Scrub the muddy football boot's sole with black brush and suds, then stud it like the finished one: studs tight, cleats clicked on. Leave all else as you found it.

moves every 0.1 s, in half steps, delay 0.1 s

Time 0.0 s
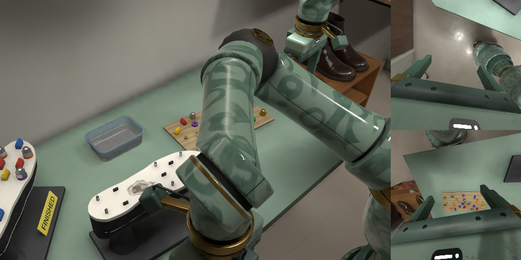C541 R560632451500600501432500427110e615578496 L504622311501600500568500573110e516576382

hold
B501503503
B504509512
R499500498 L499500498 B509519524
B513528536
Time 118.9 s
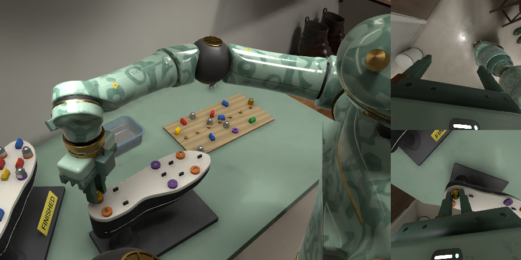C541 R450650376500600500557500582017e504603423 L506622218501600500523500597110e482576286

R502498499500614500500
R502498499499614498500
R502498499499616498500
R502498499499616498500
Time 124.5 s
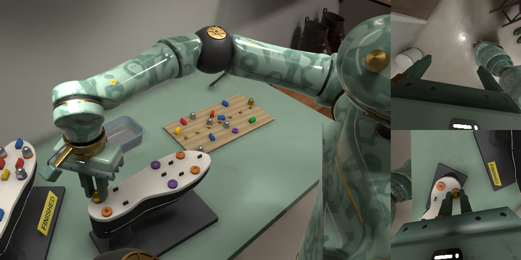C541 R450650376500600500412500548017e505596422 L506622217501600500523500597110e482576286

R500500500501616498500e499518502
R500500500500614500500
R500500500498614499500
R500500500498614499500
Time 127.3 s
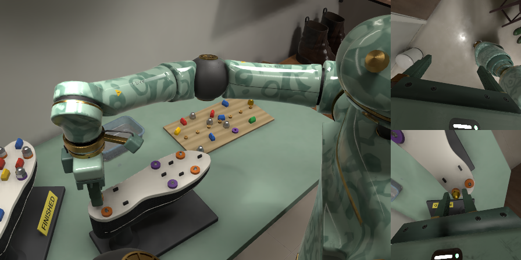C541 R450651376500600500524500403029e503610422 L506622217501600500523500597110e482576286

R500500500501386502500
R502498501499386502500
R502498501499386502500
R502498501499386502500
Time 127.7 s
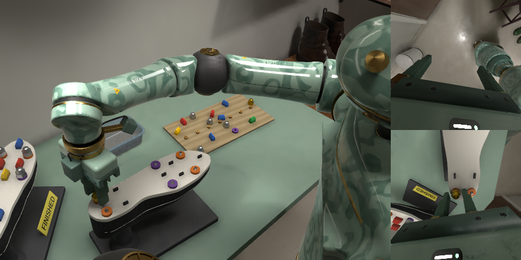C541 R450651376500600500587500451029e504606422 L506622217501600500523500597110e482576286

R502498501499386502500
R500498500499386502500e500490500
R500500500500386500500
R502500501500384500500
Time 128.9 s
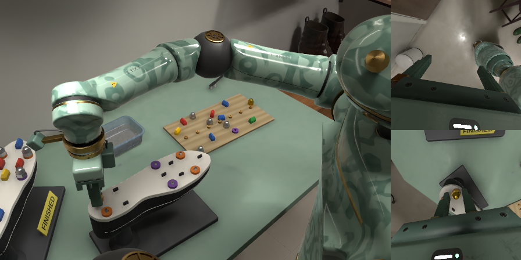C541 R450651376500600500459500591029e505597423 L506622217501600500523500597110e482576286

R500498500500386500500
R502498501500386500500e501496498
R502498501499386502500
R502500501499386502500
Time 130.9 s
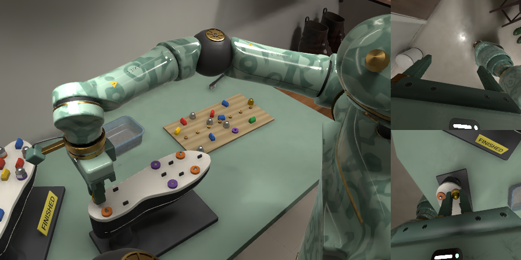C541 R450651376500600500461500592017e505598422 L506622217501600500523500597110e482576286

R500498500500616500500
R500498500500616500500
R500498500500614500500
R500498500498614499500
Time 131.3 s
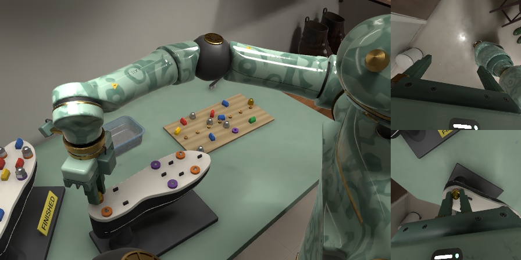C541 R450651376500600500542500591017e504600423 L506622217501600500523500597110e482576286

R500498500499614498500e498520499
R502498501501616498500
R500498500501616498500
R500498500500614500500
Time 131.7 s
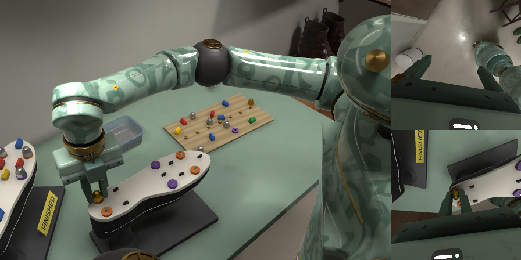C541 R450651376500600500596500530017e504604423 L506622217501600500523500597110e482576286

R502498501500614500500
R502498501501614498500
R502498501501614498500
R502498499501614498500e500522494
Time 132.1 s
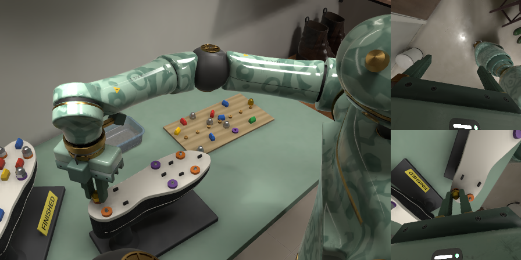C541 R450651376500600500586500449017e504607422 L506622217501600500523500597110e482576286

R502498499500612500500
R502498499498602499512
R502498499498564499500
hold
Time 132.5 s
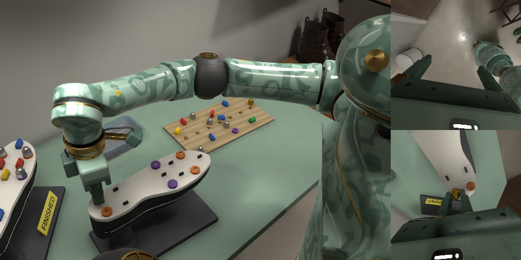C541 R450651376500600500528500404029e503611422 L506622217501600500523500597110e482576286

R500500500
R500500500500500500500
hold
R502498501
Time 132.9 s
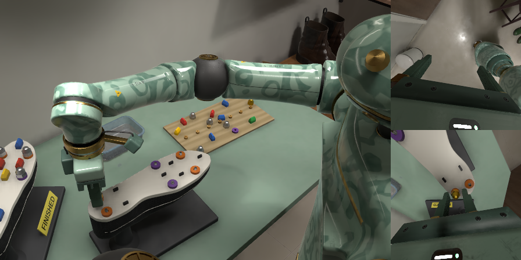C541 R450651376500600500523500403029e503611421 L506622217501600500523500597110e482576286

hold
hold
R502498501500454500500
R502498501500408500500
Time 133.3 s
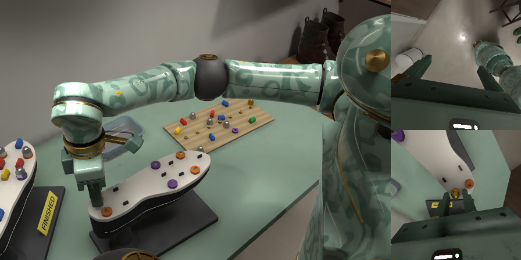C541 R450651376500600500526500404029e503610422 L506622217501600500523500597110e482576286

R499498502499386502500
R500498500499386502500
R502500501499386502500
R502500501499386502500
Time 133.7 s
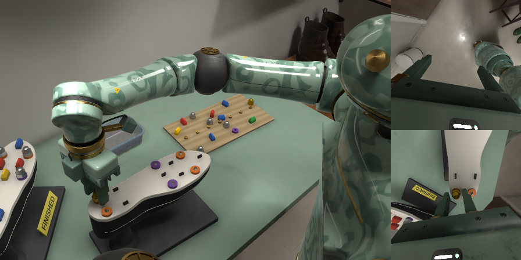C541 R450651376500600500588500453029e504606423 L506622217501600500523500597110e482576286

R502498501499386502500
R500498500499386502500
R500498500499386502500
R500498500501386502500e501490498
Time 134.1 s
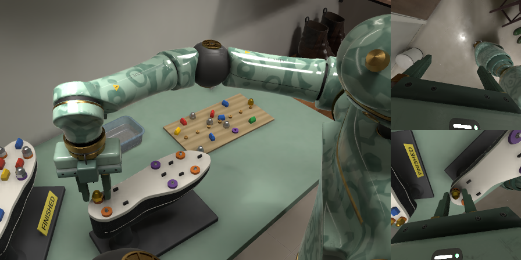C541 R450651376500600500594500534029e504602423 L506622217501600500523500597110e482576286

R502498501501386502500
R502500501500386500500
R502498501500388500500
R500498500499386502500
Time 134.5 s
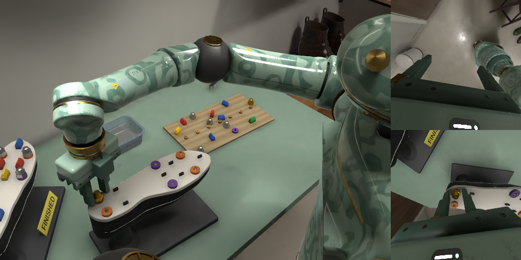C541 R450651376500600500539500592029e504600423 L506622217501600500523500597110e482576286

R500498500499384502500
R499498502499384502500
R502500501499386502500
R502500501499386502500
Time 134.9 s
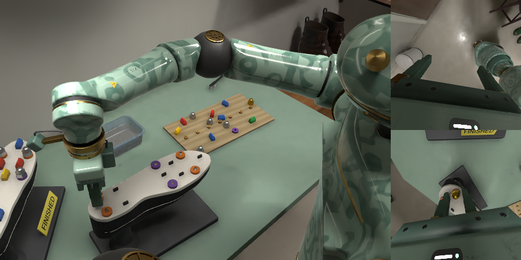C541 R450651376500600500457500590029e505597423 L506622217501600500523500597110e482576286

R502498501500386500500
R500498500500386500500
R500498500499386502500
R500498500499384502500e500498500
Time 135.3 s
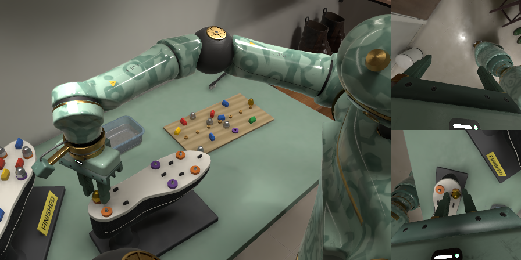C541 R450651376500600500404500529029e505595422 L506622217501600500523500597110e482576286

R502500501500386500500
R502500499500386500500
R502498501499386502500
R502498501499402502470
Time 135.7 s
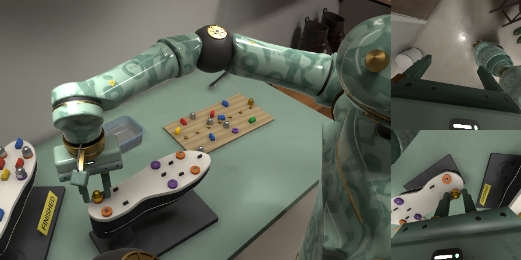C541 R450651376500600500414500448029e505594422 L506622217501600500523500597110e482576286

R500498500500480500500
R502498501501562498500
R502498501501606498500
R502498501500614500500
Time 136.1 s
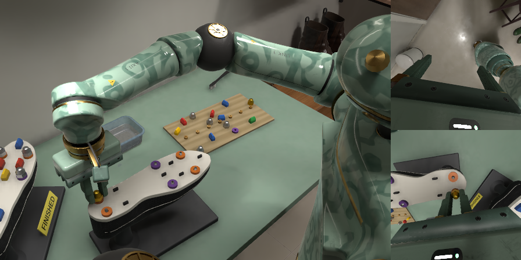C541 R450651376500600500414500450017e505594422 L506622217501600500523500597110e482576286

R502498501500616500500
R502498501500614500500e497514503
R502498501501614498500
R500498500499614498500
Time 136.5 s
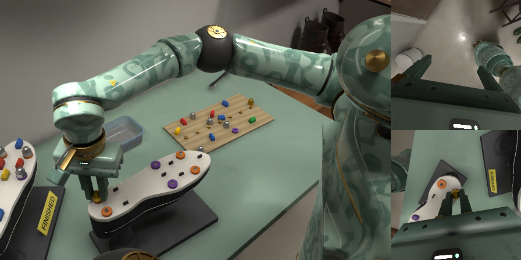C541 R450651376500600500405500530017e505596422 L506622217501600500523500597110e482576286

R500498500500616500500
R500498500500616500500
R500498500501614498500
R500498500501614498500
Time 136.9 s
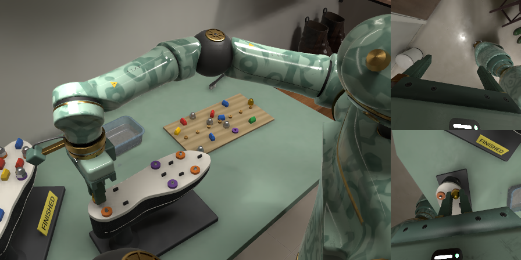C541 R450651376500600500459500591017e505598423 L506622217501600500523500597110e482576286

R500498500500614500500
R500498500500614500500
R500498500500614500500e498520501
R500498500500614500500
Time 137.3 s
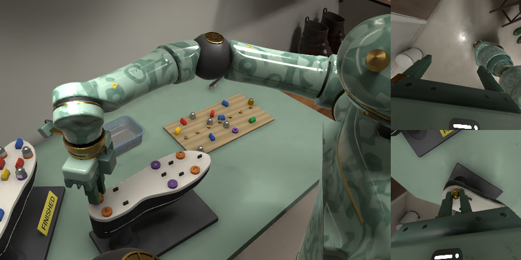C541 R450651376500600500540500592017e504601423 L506622217501600500523500597110e482576286

R500498500501614498500
R500498500501614498500
R500498500500616500500
R502498501500614500500
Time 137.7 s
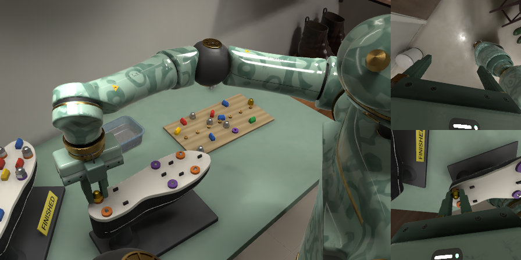C541 R450651376500600500595500532017e504604423 L506622217501600500523500597110e482576286

R502498501500604500500
R502498501501588498512
R502498501499552498500
R502500501500520500500
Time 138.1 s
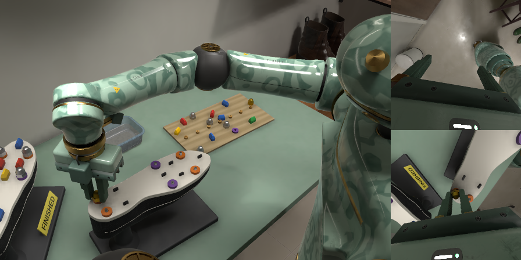C541 R450651376500600500593500464029e504606422 L506622217501600500523500597110e482576286

hold
hold
hold
R500498500498452499500
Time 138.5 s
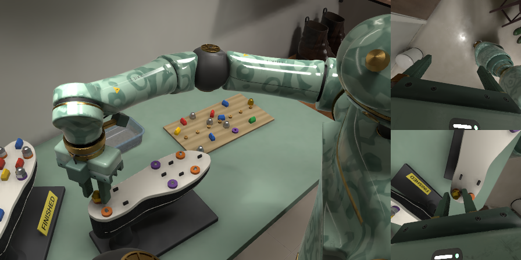C541 R450651376500600500592500461029e504606423 L506622217501600500523500597110e482576286

R500498500500406500500
R502498501499388502500
R502498499499388502500
R500498500499388502500e500492500
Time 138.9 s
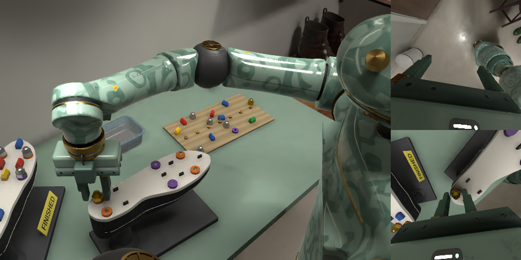C541 R450651376500600500597500523029e504602423 L506622217501600500523500597110e482576286

R500500500500404500470
R502500501500480500500
R502498501500564500500
R502498501500608500500
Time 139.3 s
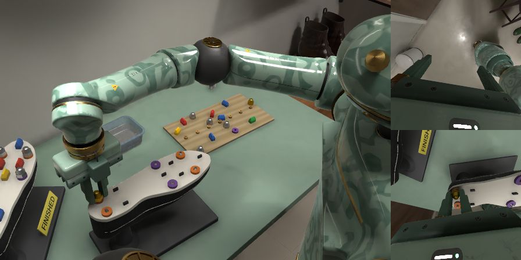C541 R450651376500600500582500557017e504603423 L506622217501600500523500597110e482576286

R500498500500614500500
R500498500501612498500
R502498501501604498500
R502498501500566500500
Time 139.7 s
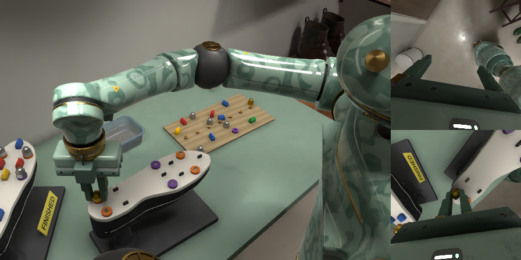C541 R450651376500600500598500481017e504605422 L506622217501600500523500597110e482576286

R502498501500528500500
hold
hold
R500498500500504500510
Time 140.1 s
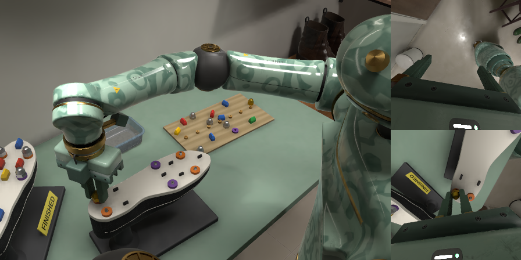C541 R450651376500600500593500462018e504606423 L506622217501600500523500597110e482576286

hold
hold
hold
R502496499
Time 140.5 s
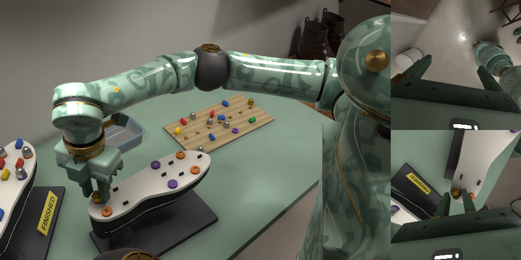C541 R450651376500600500592500461028e504606422 L506622217501600500523500597110e482576286

R502482499
R505468505
R524466533500498500500
R547472564e521498586
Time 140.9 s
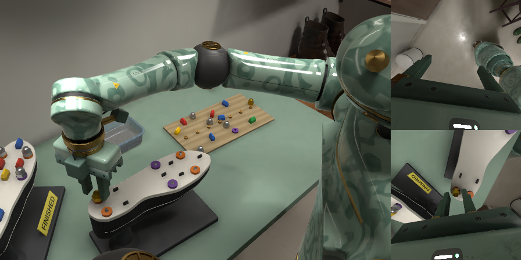C541 R450647377500600500592500461028e505603426 L506622217501600500523500597110e482576286

R560484586498498499500
R567496594
R570500597501498498500
R570500597501496498500
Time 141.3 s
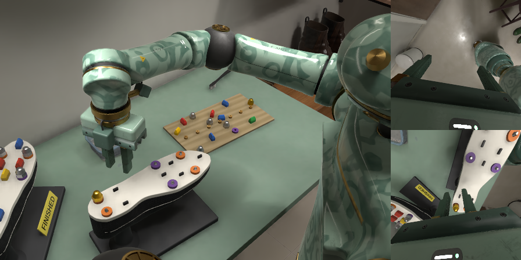C541 R463644394499600500592501462028e513604449 L506622218501600500523500597110e482576286

R570500597
R570502597501498498500
R568512594502498499500
R567524592
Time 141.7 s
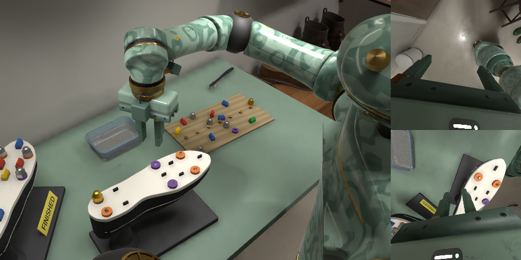C541 R477645414499600500593501464028e528606468 L506622218501600500523500597110e482576286

R565532591501498498500
R567536592501496498500
R568536590
R566536589501498498500
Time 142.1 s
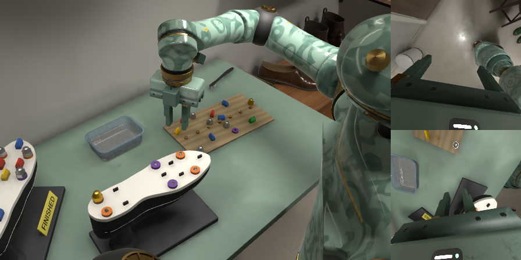C541 R491651433499600500594501466028e547610481 L506622218501600500523500597110e482576286

R565536591
R564534589500498500500
R564534589
R564534589500498500500
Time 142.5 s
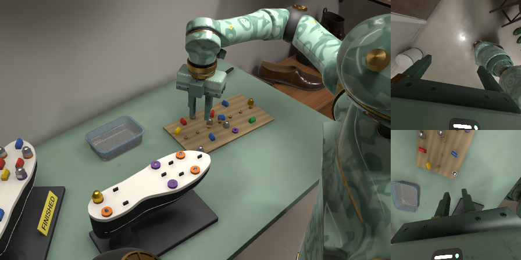C541 R505659452500600499594500467028e570612488 L506622218501600500523500597110e482576286

R564534589
R564534589502498499500
R564536589502496499500
R564536589
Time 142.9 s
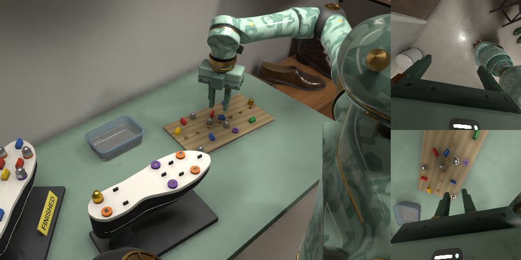C541 R518667471500600500595500469028e590611488 L506622218501600500523500597110e482576286

R563534591
R563534591502498501500
R564534589e555492486
R562534588
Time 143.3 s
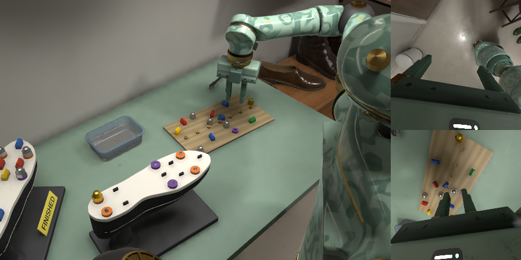C541 R532674490500600500596500471028e604608485 L506622218501600500523500597110e482576286

R561536584500498500500
R555540576
R536540551
R516534525502500501500
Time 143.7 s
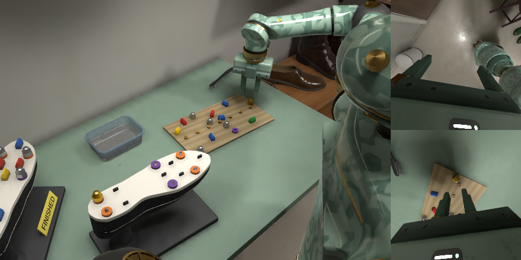C541 R544682506500600499596499472028e609607484 L506622218501600500523500597110e482576286

R504520507
hold
hold
hold
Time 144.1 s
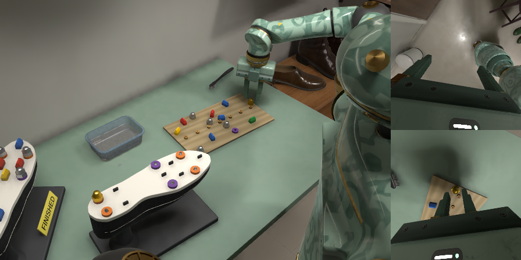C541 R545686508500600500596500472028e609607484 L506622217501600500523500597110e482576286

R500500500
hold
R500506500
R500516500
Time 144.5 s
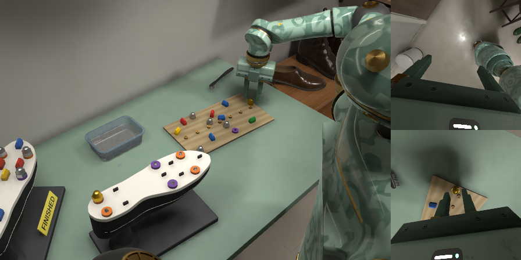C541 R545686508500600500596500472028e608607484 L506622218501600500523500597110e482576286

R500524500
R500528500
R502522501
hold
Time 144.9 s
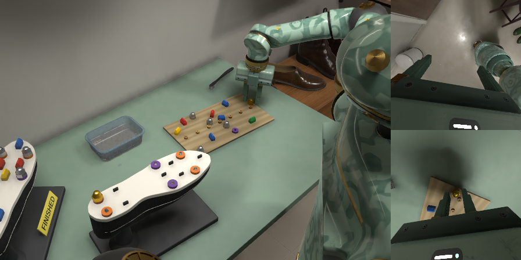C541 R545692508500600500596500472028e607608485 L506622218501600500523500597110e482576286

hold
hold
R500498500500502500472
hold
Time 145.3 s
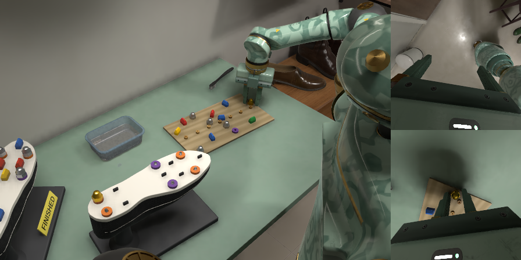C541 R545692508500600500596500472028e607608485 L506622217501600500523500597110e482576286

R500500500
hold
hold
hold
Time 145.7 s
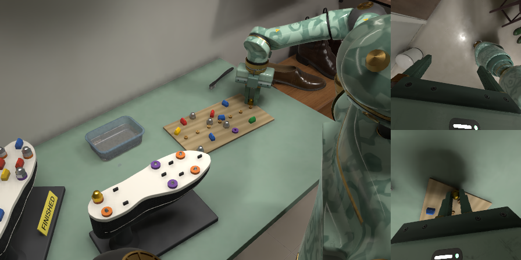C541 R545692508500600500596500471017e607608485 L506622217501600500523500597110e482576286

hold
hold
R500502500
hold
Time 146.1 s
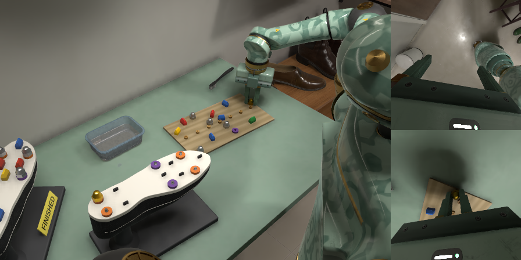C541 R545692508500600500596500471017e607608485 L506622217501600500523500597110e482576286

hold
R500486500
R497468495500498500500
R486448476500494500500
